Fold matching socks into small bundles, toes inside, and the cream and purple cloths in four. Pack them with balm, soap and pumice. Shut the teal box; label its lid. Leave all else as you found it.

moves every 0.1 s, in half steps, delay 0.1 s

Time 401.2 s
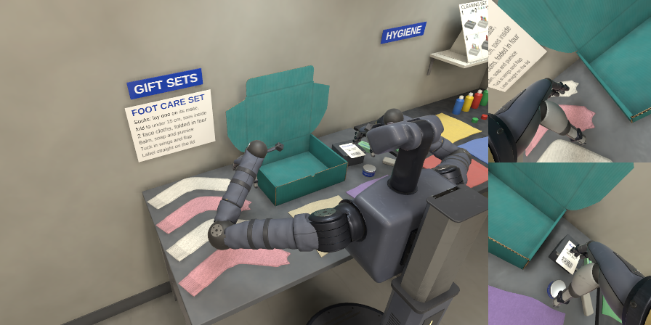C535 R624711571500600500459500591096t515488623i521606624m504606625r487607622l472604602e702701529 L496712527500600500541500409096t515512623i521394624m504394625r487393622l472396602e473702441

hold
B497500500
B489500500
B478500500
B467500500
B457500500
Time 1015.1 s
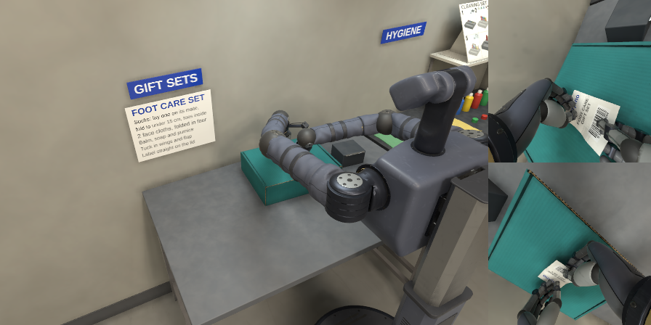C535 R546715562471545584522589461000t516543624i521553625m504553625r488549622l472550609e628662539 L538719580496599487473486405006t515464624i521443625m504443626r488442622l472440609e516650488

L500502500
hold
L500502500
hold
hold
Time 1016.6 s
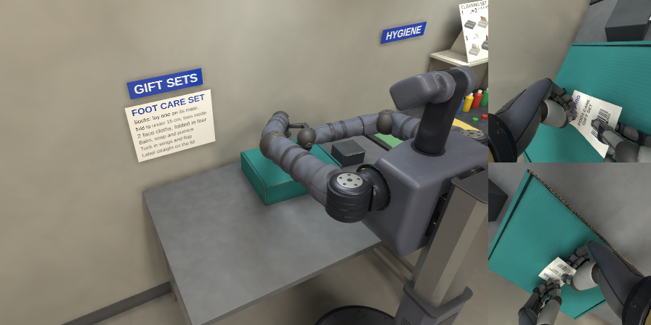C535 R546715562471545584522589461014t516533625i521563625m504562625r488561621l473562609e628662539 L538720580496599487473486405005t515464624i521444625m504443625r488442622l472440609e516650488

Rr500501500 Li500498501m500499500
R501498498i499501500m501499500
Rt499500500i500497500 Li500497501
R500496500i500496500
hold
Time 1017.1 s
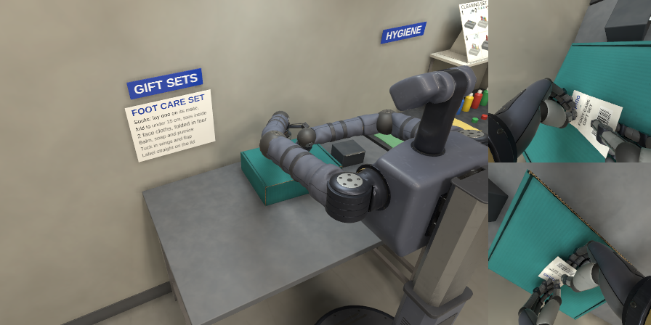C535 R546715562471545584522589461016t515532625i521564625m504562626r488562622l473564609e628662539 L538720580496599487473486405006t515464624i521444625m504442625r488442622l472440609e516650488

Ri500498500
Rm500499500
Ri500498500
Li501496501
hold
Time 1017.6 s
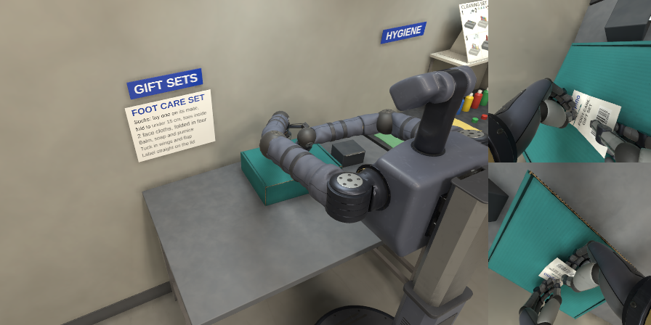C535 R546714562471545584522589461014t515532625i521561625m505561625r488562622l473564609e628661539 L538720580496599487473486405006t515464624i521444625m504442625r488442622l472440609e516650488

hold
hold
R501500498
R502500496 Li500496501
R503500495
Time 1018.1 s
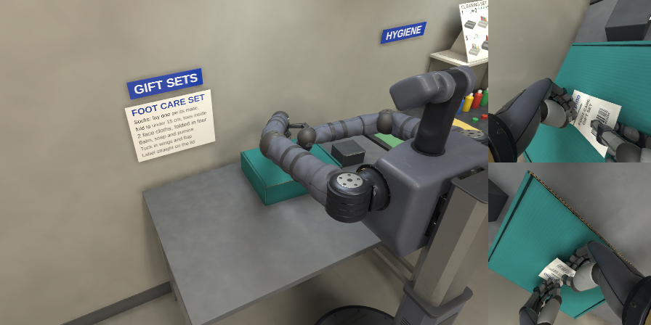C535 R546714562471545584522589461014t515532625i521561626m505561625r488562622l473564609e628661539 L538720580496599487473486405006t515464624i521443625m504442625r488442622l472440609e516650488

R503500495498500499500i499500500
R502498492 Li500495501
R503498488i500499499
R504498487
R505500489
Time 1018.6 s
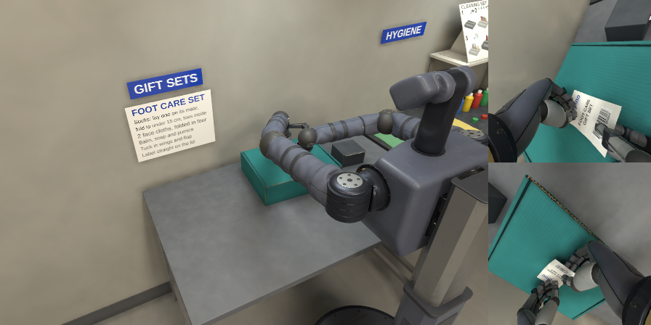C535 R547714560471545584523589460014t515532625i521561625m505561625r488562622l473564609e628661539 L538720580496599487473486405006t515464624i521442625m504442625r488442622l472440609e516650488

R505502489i500501500
R506502487
R508500484m499501500 L500504500
R509498482 Li500496502
R510496480t500499500m500501500r500501500l500501500
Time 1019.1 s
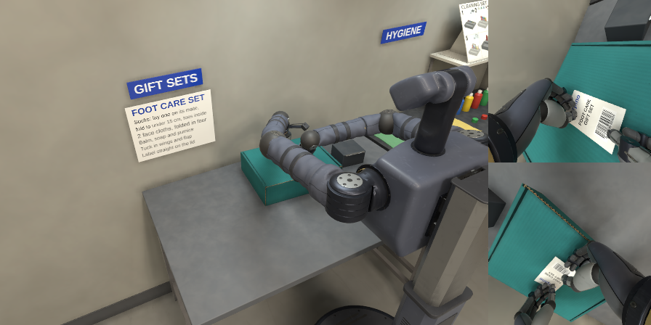C535 R549714556471545584523589460014t515532625i521562625m504562625r488562622l473564609e629662539 L538720580496599487473486405006t515464624i521442625m504442625r488442622l472440609e516650488

R510496480
R510496480i500501500m500501500r500501500l500501500
R510496480t500499500
R511494483501500503500t500497500i500503500m500503500r500503500l500503500
R515494487
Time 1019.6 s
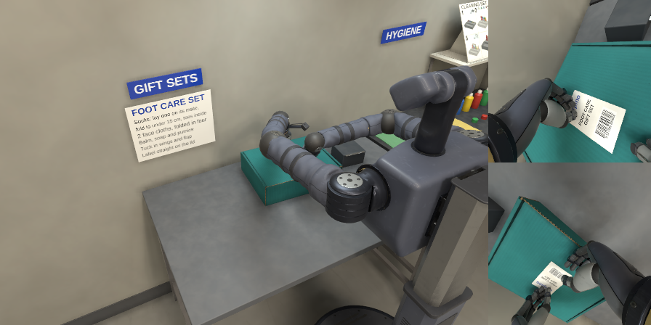C535 R552713550470545584522589460017t515531625i521562625m504563625r488563622l473565609e631662540 L538720580496599487473487405006t515464624i521443626m504442625r488442622l472440609e516650488

R522492491503500504500t500496500i500504500m500503500r500504500l500504500
R529490494502500505500t500497500i500504501m500503500r500503500l500503500
R538490499502500505500t500497500m500503500r500503500l500503500 Li501495501
R544488501502500505500t501496500i500504500m500504500r500504500l500504500
R547488505503500504500r500503500
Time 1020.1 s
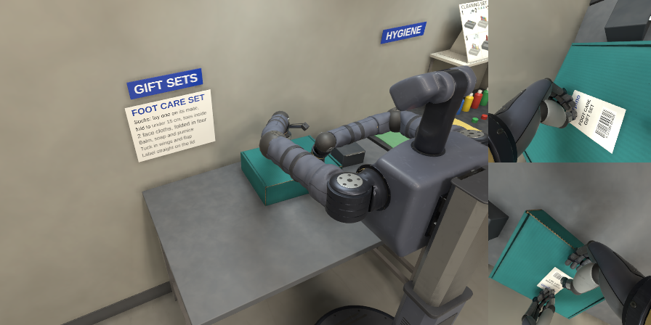C535 R560710548468542585518591462027t514526625i521568626m504568625r487568622l473570609e638662542 L538720580496599487473487405006t515464624i521443625m504442625r488442622l472440609e516650488

R550488507505500504500t500495500i500504500m500504500r500504500l500504500
R552490508504500506500t500497500i500503500
R549492508t500495500i500505500m500505500r500505500l500505500
R549492508503502504500t500497500i500503500m500503500r500503500l500503500
R547494508505500503500t500494500i500506500m500506500r500506500l500506500
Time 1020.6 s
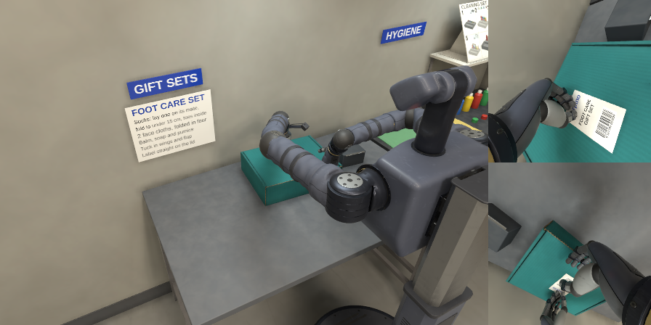C535 R574707550466538586514592464039t515520625i521574625m504574625r487574622l473576610e653660545 L538720580496599487473486405006t515464624i521442625m504442625r488442622l472440609e516650488

R547496509505500503500t500497500i500503500m500503500r500503500l500503500 Li500495501
R550494511507500504500t500493500i500506500m500506500r500506500l500506500
R552496512508500502500t500497500i500502500m500502500r500502500l500502500 Li500496501
R554496513506502501500t500493500i500507500m500507500r500506500l500506500
R554496513505502503500t500497500i500503500m500503500r500503500l500502500
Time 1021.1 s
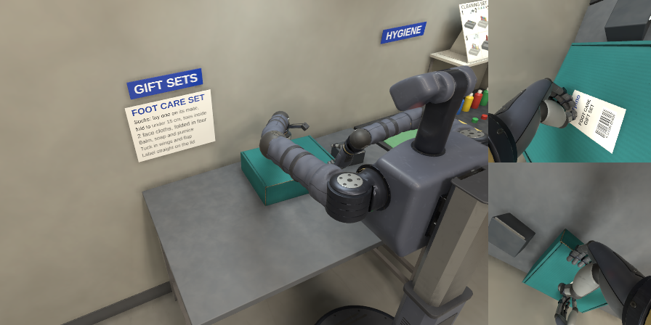C535 R588705553465532588512595471051t515514625i521580625m504580626r487580622l473583610e669659545 L538720580496599487473486405006t515464624i521442625m504442625r488442622l472440609e516650488

R554496513507500504500t500493500i500507500m500507500r500507500l500506499
R555496516507500504500t500497500i500503500m500503500r500503500l500503500
R552498517506500501500t500493500i500506500m500506500r500506500l500504499 Li500496502
R547498514504500500500t500496500l500503499 L500506500
R543498512504500502500t500494500i500505500m500505500r500506500l500505498
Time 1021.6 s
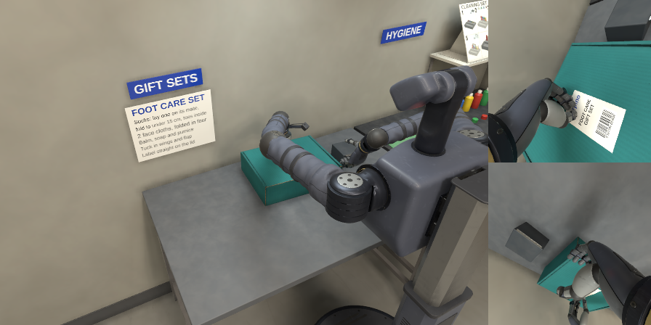C535 R603704557465525590509597476067t515506625i521588626m504588626r487588622l473589609e686658541 L538720580496599487473486405006t515464624i521443625m504442625r488442622l472440609e516650488

R539500512504500502500i500504500m500504500l500504499 L500506500
R532500511504500502500t500496500m500504500r500504500 L500504500
R526500510504500502500i500503500l500502499
R521500508
R515500505 Li500496500
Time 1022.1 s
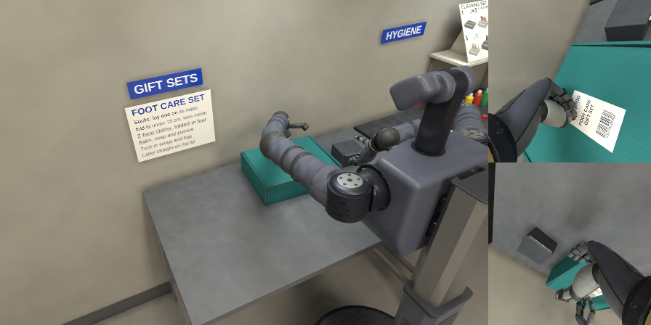C535 R612703559464522591508598480079t515500625i521594626m504594626r487594622l473594607e698656536 L538720580496599487473486405007t515464624i521442626m504442625r488442622l472440609e516651488

R509500504
Rl500499501
Li500497501
Rl499500500
Rl500501500 L500504500
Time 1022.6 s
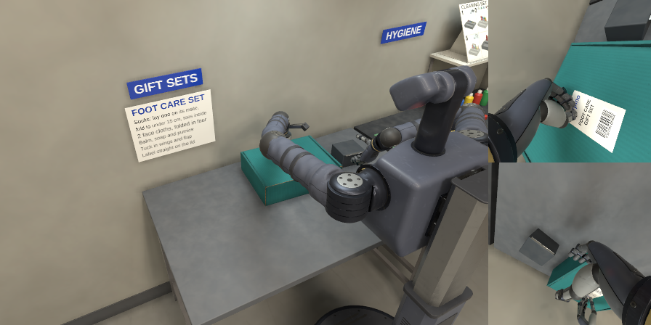C535 R614703560464522591508598480080t515500625i521594626m504594626r487594622l473595607e701656534 L538720580496599487473486405007t515464624i521442625m504442625r488442622l472440609e516651488

L502506492i501498501
L505506485
L508506479
L508506479
L508506479i500499500
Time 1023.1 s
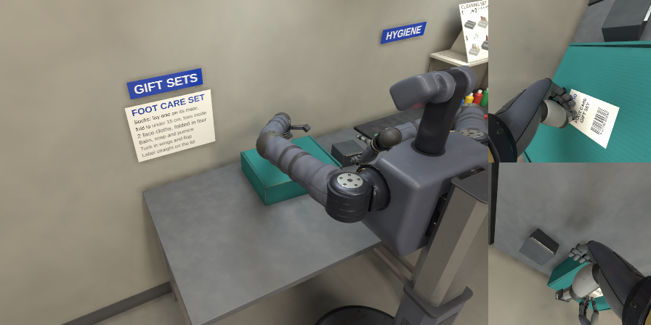C535 R614703560464522591508598480080t515500625i521594626m504594626r487594622l473596607e701656534 L539720578496599487473487405007t515464624i521441626m504442625r488442622l472440609e513649487

L508506479i500500501
L508506479i500501500
L508506479
L509508478
L506506478
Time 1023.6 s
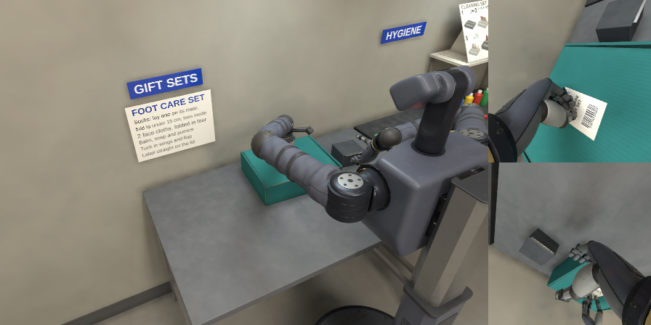C535 R614703560464522591508598480080t515500625i521594626m504594626r487594622l473596607e701656534 L542720572496599488473487405006t515464624i521443626m504442625r488442622l472440609e509647484

L506506478i500499500
L508506479
L508506479
L508506479
L508506479
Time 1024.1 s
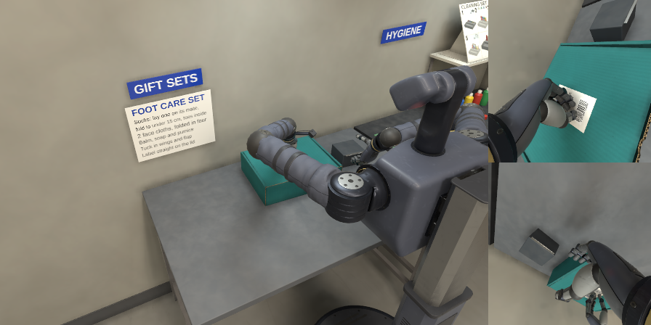C535 R614703560464522591508598480080t515500625i521594626m504594626r487594622l473596607e701656534 L544721567496599487473487405006t515464624i521443625m504442625r488442622l472440609e506645482

L508506479
L506506478
L506506478
L508506479
L508508479
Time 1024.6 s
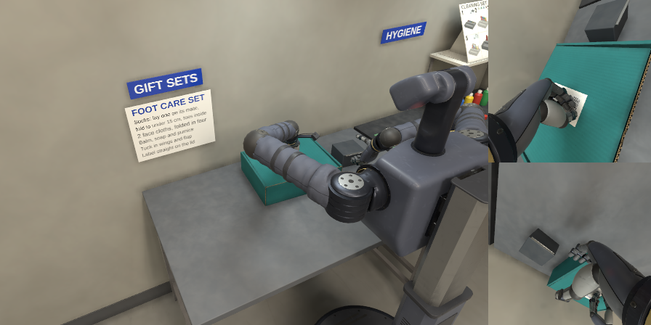C535 R614703560464522591508598480080t515500625i521594626m504594626r487594622l473596607e701656534 L546721562496599487473487405006t515464624i521443625m504442625r488442622l472440609e503644479

hold
L501506494i500498501
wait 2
L502506496
L510508498
L518506500
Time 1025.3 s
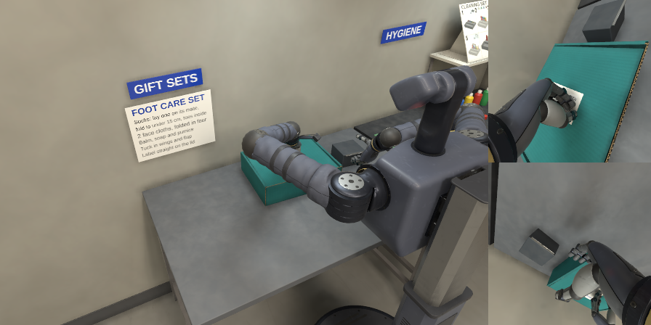C535 R614703560464522591508598480080t515500625i521594626m504594626r487594622l473596607e701656534 L547721560496599487473487405006t515464624i521443625m504442625r488442622l472440609e502643478

L521506502
L522506504
L511506510i500496501
L498506517i500495501
L491504522
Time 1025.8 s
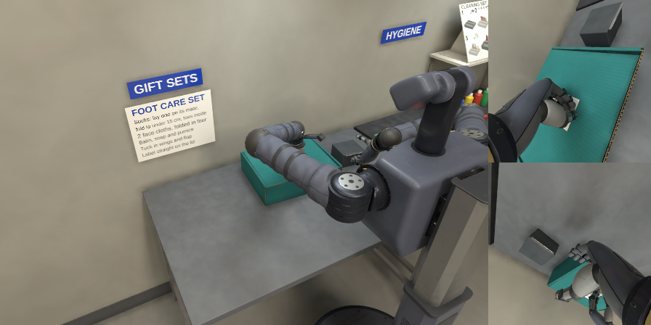C535 R614703560464522591508598480080t515500625i521594626m504594626r487594622l473596607e701656534 L551721561496599487473486405005t515464624i521445625m504443625r488442622l472440609e505643481

L491504522i501494502
L491506522i501494502
L491506522i501493502m500498501
L489506522
L489508522i500492502
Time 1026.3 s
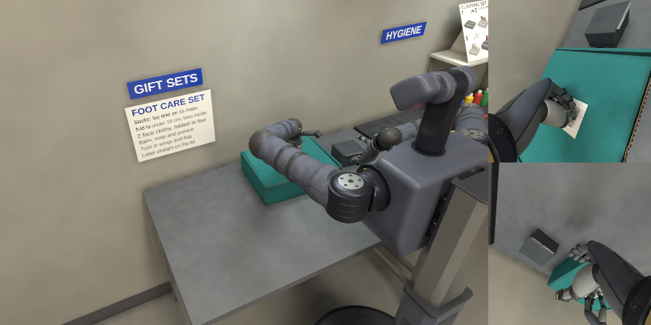C535 R614703560464522591508598480080t515500625i521594626m504594626r487594622l473596607e701656534 L549721567496599487473486405005t515464624i521445625m504443625r488442622l472440609e508646483

L490508524m500498501
L490508524i500492503
L489508523i500491503m499497502
L489508522
L489508522
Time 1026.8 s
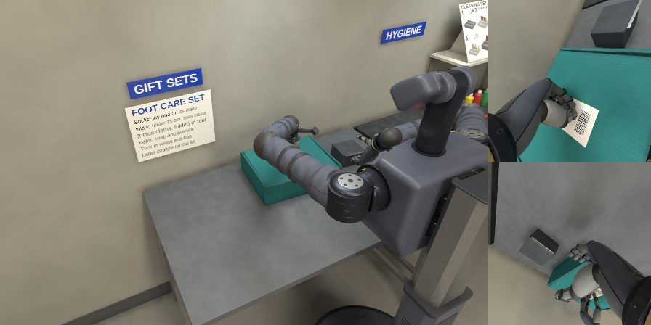C535 R614703560464522591508598480080t515500625i521594626m504594626r487594622l473596607e701656534 L547721573496599487473487405005t515464624i521444625m504443625r488442622l472440609e511649485

L489508523i501491502m500497501
L489508523i501490502
L489508523
L491508522
L489508522
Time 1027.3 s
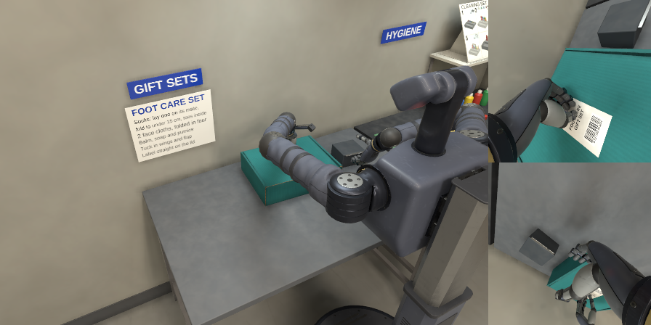C535 R614703560464522591508598480080t515500625i521594626m504594626r487594622l473596607e701656534 L544720579496599487473487405007t515464624i521442625m504442625r488442622l472440609e516651488

L489508523
L488508521
L486508511
L480508499i500493502
L474508494
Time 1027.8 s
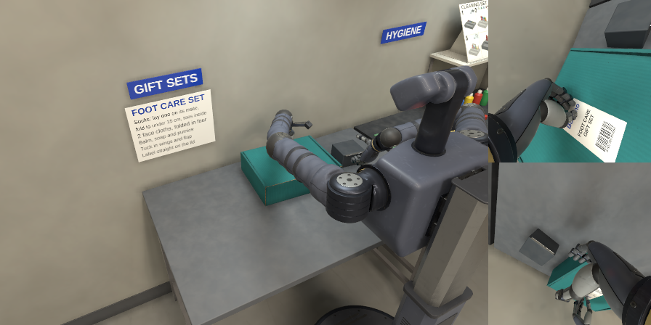C535 R614703560464522591508598480080t515500625i521594626m504594626r487594622l473596607e701656534 L542720584496599487473487405008t515464624i521441626m504441626r488442622l472440609e522654491

L472510493i500496502m500501500
L473510491m500502499
L474510490i499499500
L471512490i499501499
L476510490i499502499
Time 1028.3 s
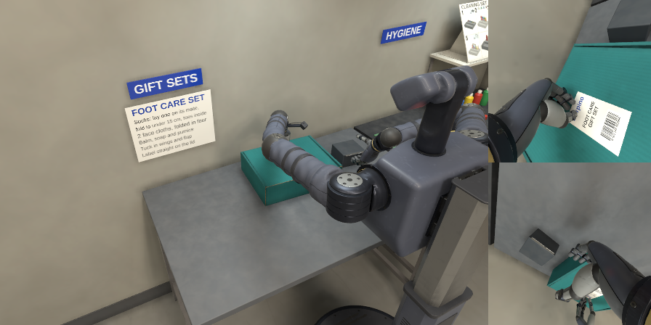C535 R614703560464522591508598480080t515500625i521594626m504594626r487594622l473596607e701656534 L537719582496599488473487405009t515464624i522437627m504442625r488442622l472440609e517653489

L488508483i500502500
L497508479i500502500
L505508476i500503499
L508508475
L507506477i500502499
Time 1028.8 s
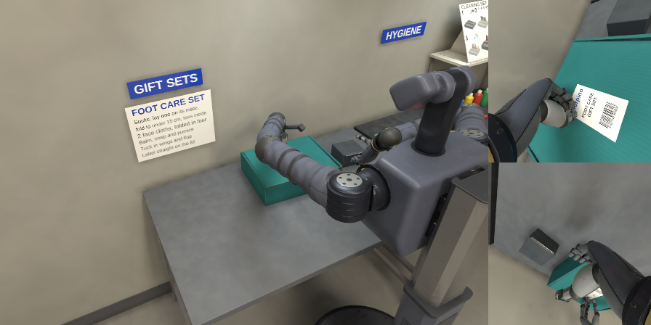C535 R613703560464522591508598480080t515500625i521594626m504594626r487594622l473596607e701656534 L535720578496599488473487405007t515464624i521441626m504442625r488442622l472440609e512653485

L506504478
L504504487
hold
Li500499501
L501502498
L502502496
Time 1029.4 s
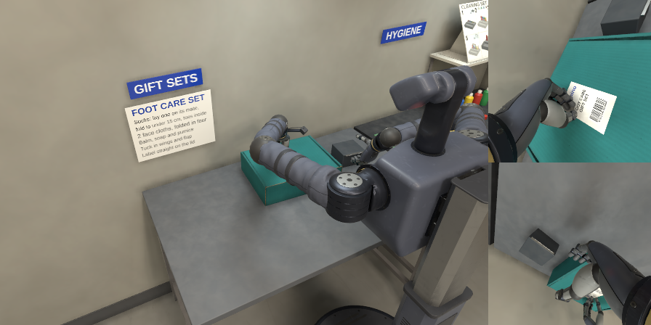C535 R614703560464522591508598480080t515500625i521594626m504594626r487594622l473596607e701656534 L536720574496599487473487405006t515464624i521444625m504442625r488442622l472440609e508651483

L505504489
L507506481i501498500
L507506477
L507506477
L509506478
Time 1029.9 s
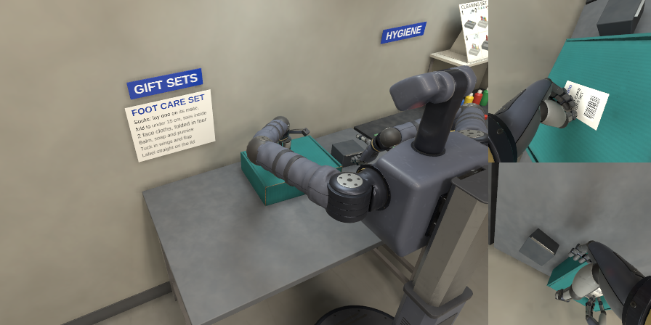C535 R614703560464522591508598480080t515500625i521594626m504594626r487594622l473596607e701656534 L537720570496599487473487405006t515464624i521443625m504442625r488442622l472440609e505651481

L509506478i500498501
L508506475
L508506475
L507508477
L507508477
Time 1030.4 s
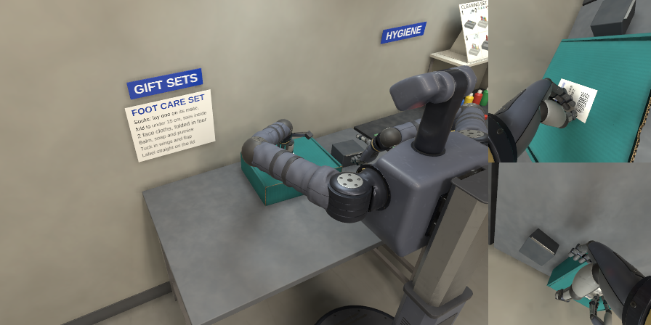C535 R614703560464522591508598480080t515500625i521594626m504594626r487594622l473596607e701656534 L540721564496599488473487405007t515464624i521442626m504442625r488442622l472440609e501649478

L508508475
L510508476
L508508475i500499500
L505508476
L495508482
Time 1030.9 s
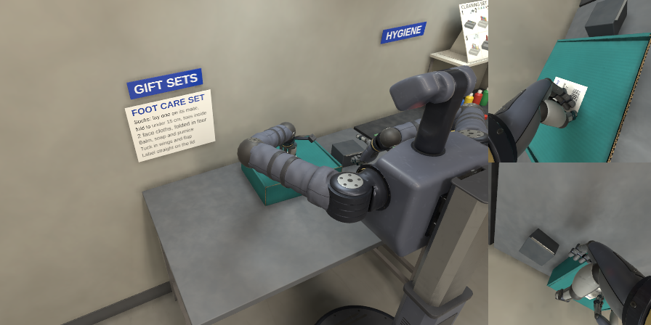C535 R614703560464522591508598480080t515500625i521594626m504594626r487594622l473596607e701656534 L542721558496599488473487405007t515464624i521442625m504442625r488442622l472440609e498648475

L484506488
L478508489
L479508492
L481508502i500500501
L484508514
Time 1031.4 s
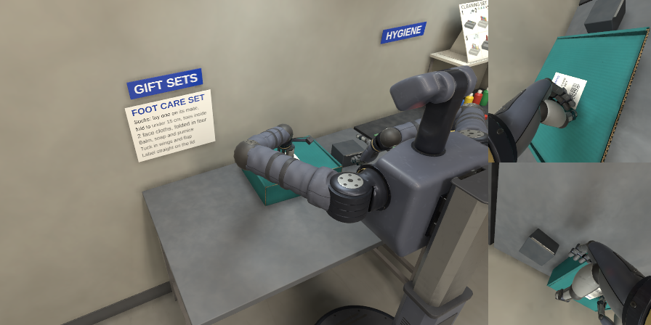C535 R614703560464522591508598480080t515500625i521594626m504594626r487594622l473596607e701656534 L539721556496599488473487405006t515464624i521442625m504442625r488442622l472440609e496648472

L488506521
L489506522i500495501
L489508522i500494502
L489508522i500492502
L489506522
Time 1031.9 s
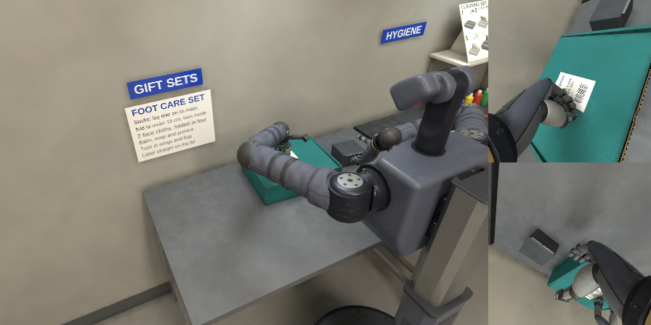C535 R614703560464522591508598480080t515500625i521594626m504594626r487594622l473596607e701656534 L536721561496599487473486405003t515464624i521447624m504444624r488442622l472440609e498650474

L490508524i500490502m500498501
L490508524i500490503m500498502
L489508522i500489503m500497502
L489508522
L489508523i501489503
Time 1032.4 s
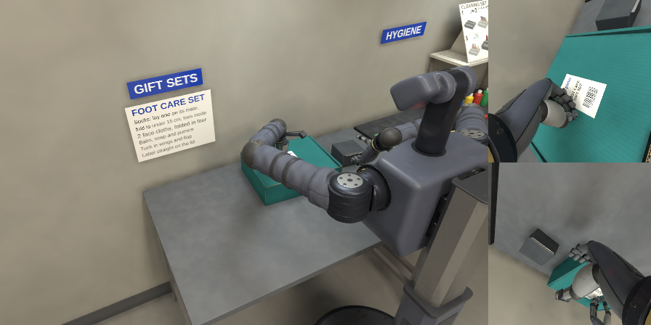C535 R614703560464522591508598480080t515500625i521594626m504594626r487594622l473596607e701656534 L534721567496599487473487405004t515464624i520445624m504444625r488442622l472440609e501651477

L489508523m500496501
L489508523i501489503
L489508523
L491508522m500498501
L489508522
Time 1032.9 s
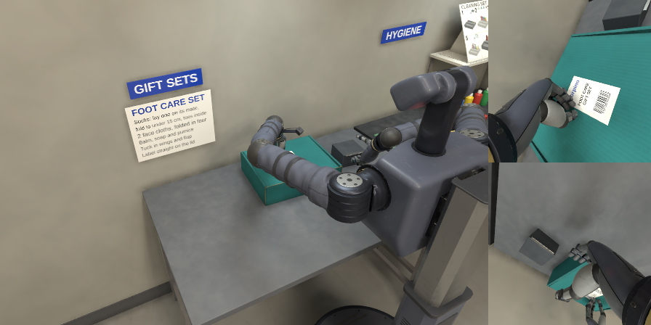C535 R614703560464522591508598480080t515500625i521594626m504594626r487594622l473596607e701656534 L532720572496599487473487405007t515464624i521443625m504441626r488442622l472440609e506653481

L489508523
L489508523m500499501
L491508522
L493508514m500500501
Lm499500500
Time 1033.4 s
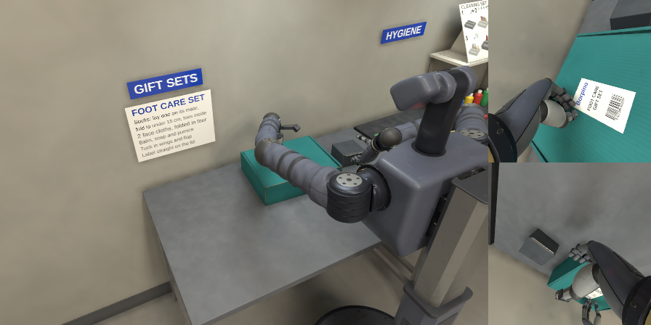C535 R614703560464522591508598480080t515500625i521594626m504594626r487594622l473596607e701656534 L529720579496599487473487405007t515464624i521442626m504441626r488442622l472440609e512655485

Lm500500499
hold
L499502502500500500500
Lm500501500
L497504501
L498500499i500495501
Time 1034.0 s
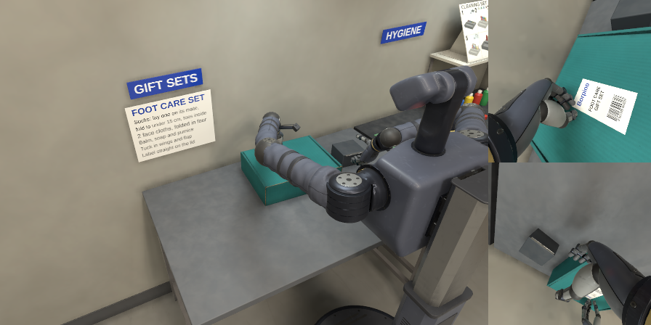C535 R614703560464522591508598480080t515500625i521594626m504594626r487594622l473596607e701656534 L529720579496599487473487405009t515464624i521439626m504442625r488442622l472440609e512655485

L498496499t500501500m500499500r500499500l500499500
L498490499i500497500
L498484499t500502500i500501499m500498500r500498500l500498500
L499480497i500505498r500499500
L502478496t500502500m500498500r500498500l500498500
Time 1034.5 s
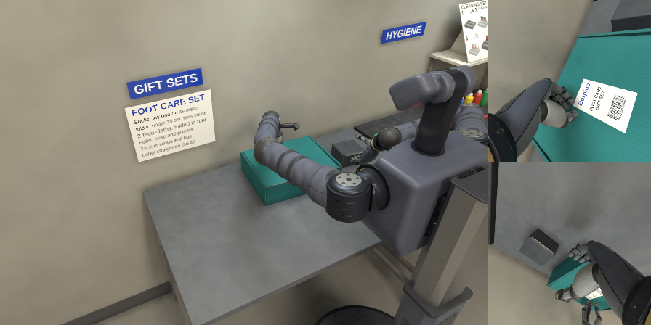C535 R613703560464522591508598480080t515500625i521594626m504594626r487594622l473596607e701656534 L529718579496599487473487405012t515465624i521435627m504441625r488441622l473439609e511654485

L499478497m500499500r500499500
L497478496t500504500i500498500m500496500r500496500l500496500
L495478491501496498500
L494476486503492499500t500505500i500496500m500496500r500496500l500496500
L489474477504492500500t500504500i500496500m500496500r500496500l500496500
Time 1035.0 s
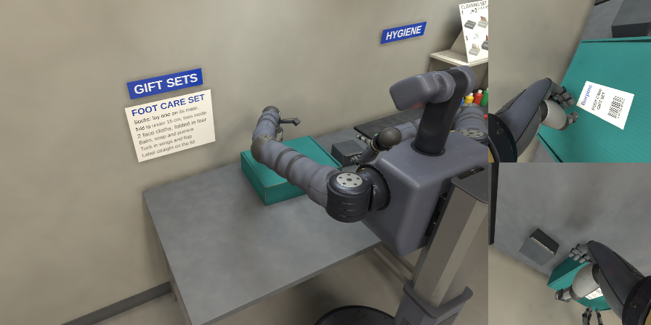C535 R614703560464522591508598480080t515500625i521594626m504594626r487594622l473596607e701656534 L528712578497599488474487404016t515469624i521437625m504437625r488437622l473435609e508651483

L487474467507492499500t500504500i500496500m500496500r500496500l500496500
L484474461507492499500t500505500i500495500m500495500r500495500l500495500
L481476457505492498500e454476457
L478476454504492497500t500506500i500495500m500495500r500494500l500495500e457476452
L480476450505494498500t500504500r500496500e457480448
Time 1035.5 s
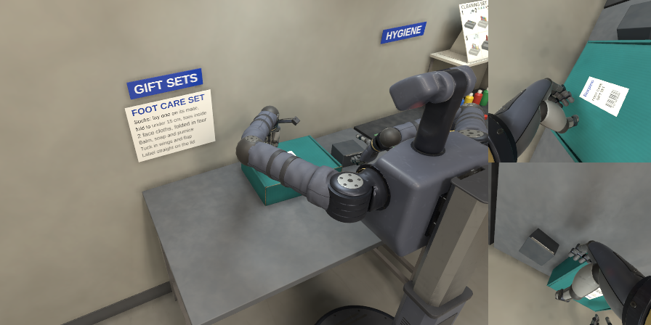C535 R613703560464522591508598480080t515500625i521594626m504594626r487594622l473596607e701656534 L524705569498600493482493402029t515475624i521431625m504431625r488430622l473428609e496645473

L478478449505494498500t500506500i500494500m500494500r500494500l500494500e459486447
L478480449504492497500t500504500i500496500m500496500r500497500l500497500e464488447
L480482450504492500500t500507500i500494500m500494500r500494500l500494500e469486449
L479484452504492500500t500504500i500497500m500497500r500497500l500497500
L482484455505492498500t500506500i500494500m500494500r500494500l500494500
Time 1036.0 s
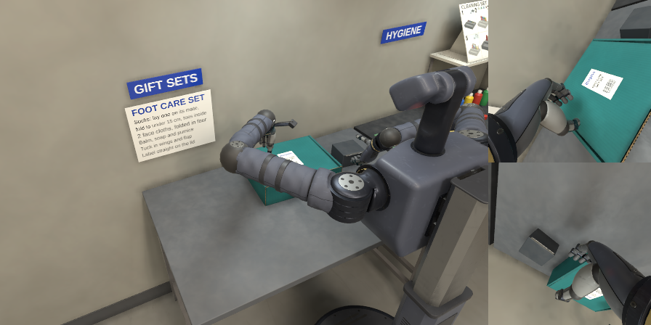C535 R613703560464522591508598480080t515500625i521594626m504594626r487594622l473596607e701656534 L518699555499600499489499401044t515482624i521424625m504424625r487423622l473422609e485640458

L484488456504492500500t500503500i500497500m500497500r500497500l500497500
L482488455504490500500t500506500i500494500m500494500r500494500l500496500
L482488455503490499500t500503500i500497500m500497500r500497500l500497500
L482488455503492499500t500506500i500494500m500494500r500494500l500496500
L482488455504492500500t500503500i500497500m500497500r500497500l500497500
